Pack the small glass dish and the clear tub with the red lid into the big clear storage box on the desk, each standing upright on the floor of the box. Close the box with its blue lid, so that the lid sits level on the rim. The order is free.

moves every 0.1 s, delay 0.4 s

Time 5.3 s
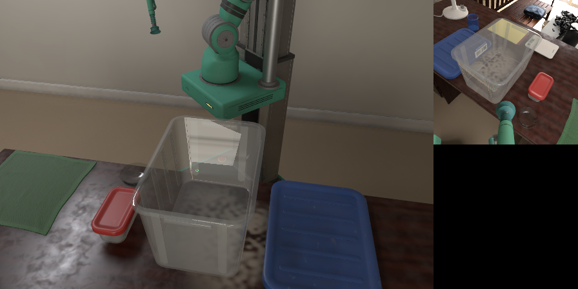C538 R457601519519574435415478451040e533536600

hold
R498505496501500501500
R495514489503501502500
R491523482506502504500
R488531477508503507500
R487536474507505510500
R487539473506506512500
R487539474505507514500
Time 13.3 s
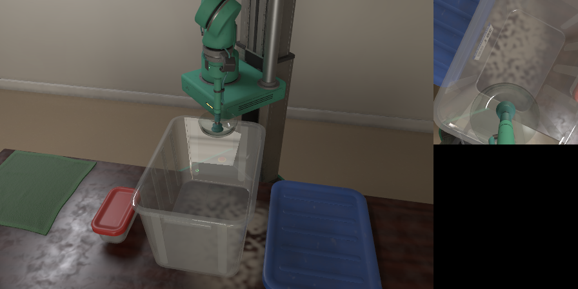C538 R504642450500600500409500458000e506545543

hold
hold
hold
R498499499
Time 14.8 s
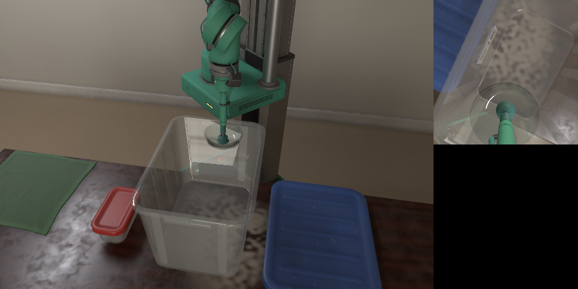C538 R506652449500600500409500458000e506547540

R499545500
R499541500
R499538500
R500534500
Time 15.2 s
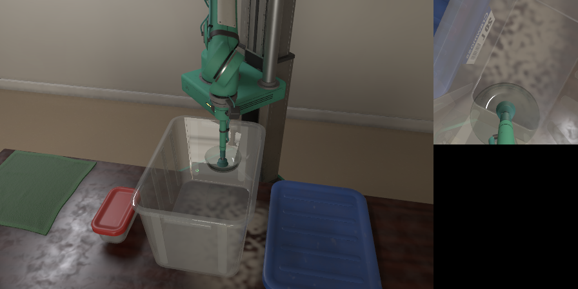C538 R506673449500600500409500458000e506553534

R499529500
R499525500
R499521500
R500517501
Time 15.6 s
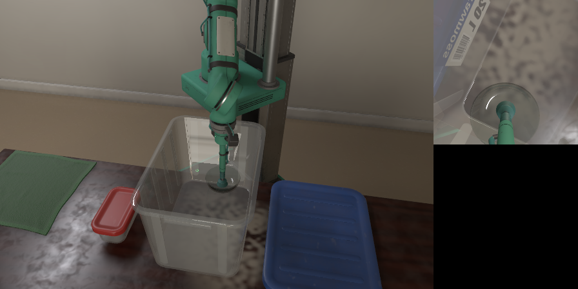C538 R506692449500600500409500458000e506560527

R500513501
R500509500
R499504500
hold
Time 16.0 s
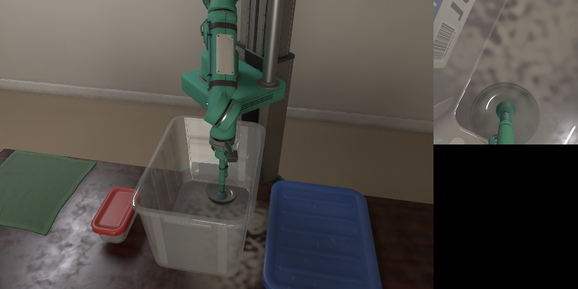C538 R506704449500600500409500458000e506566523

hold
R499503500500500500530
hold
hold
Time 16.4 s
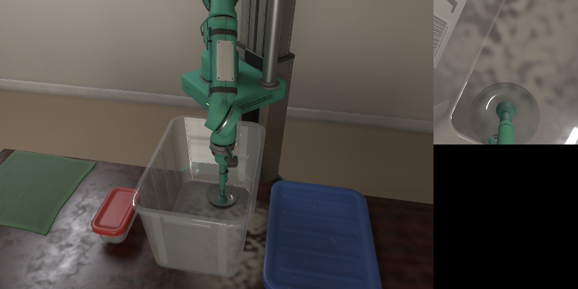C538 R506708449500600500409500458000e506568521

hold
hold
hold
hold
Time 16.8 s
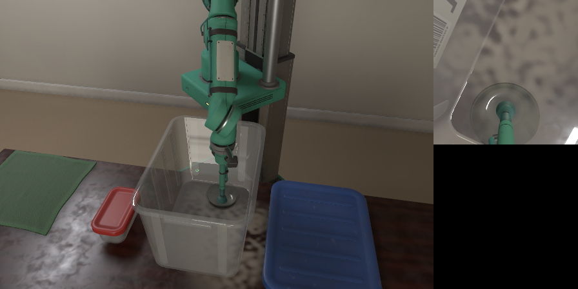C538 R506708449500600500409500458040e506568521

hold
R499487501
R497474501
R495461499
R492455499
R490450498495500500500
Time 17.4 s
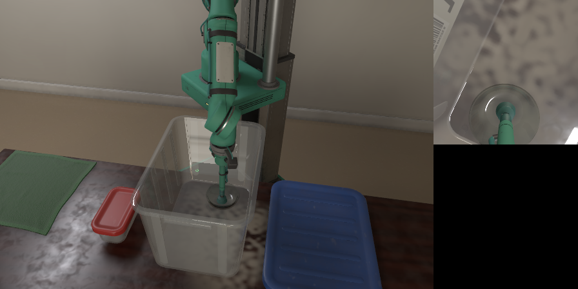C538 R506709449500600500409500458040e506568521

R488449498489500501500
R487449498485500501500
R487452498484500501500
R487453497484500501500
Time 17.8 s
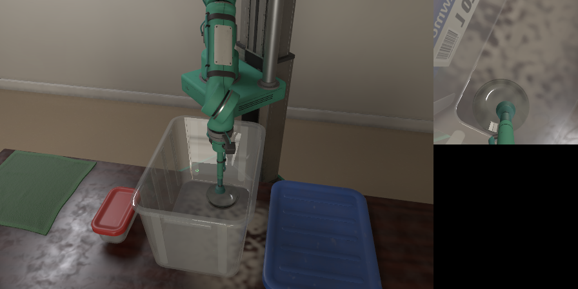C538 R504694448500600499409500458040e505561527

R486454497483500502500
R482454496483500503500
R479453496483500503500
R474456494484501504500
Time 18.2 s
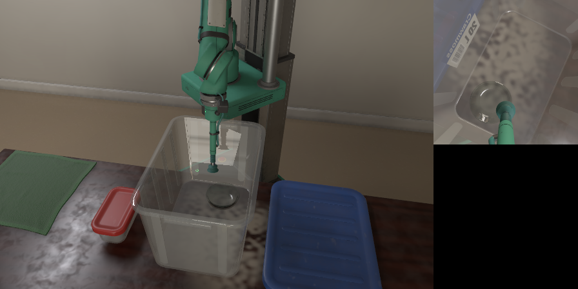C538 R499672447499598478409490459040e504547546

R469459493486501505500
R463465491491501505500
R457472490496502505500
R453483489500502505500
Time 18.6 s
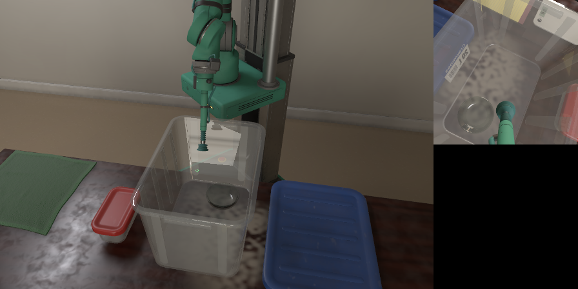C538 R491652445495589454410476464040e504540565

R451492488501502505500
R450504488501502505500
R451513489501502505500
R456523490501501505500
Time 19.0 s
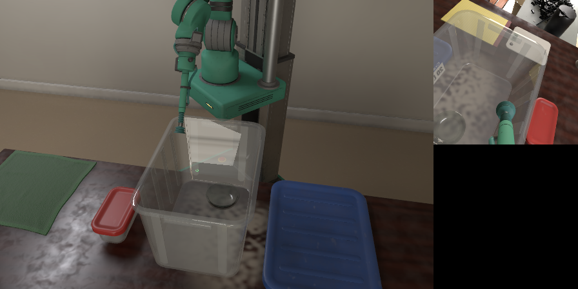C538 R475637441488581442411465469040e502538573

R462532492501501504500
R469540494500501503500
R475543495500501503500
R480546496
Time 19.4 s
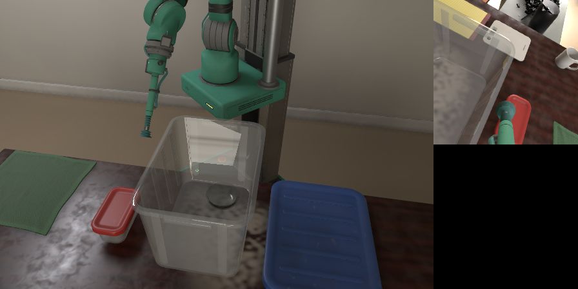C538 R454638436482581444413460471040e497540564

R484548497500501502500
R487546498
R490541498499501501500
R491533499
